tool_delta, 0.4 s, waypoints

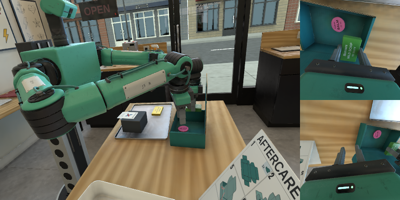R 82 322 582, 5 98 17, -8 -16 98, 31. L 182 401 830, 0 100 1, 28 0 96, 50. Base. Camera 525, -4 38 92, 99 11 0

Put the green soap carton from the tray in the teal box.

R500501499 L498501538500499501497 B500500500
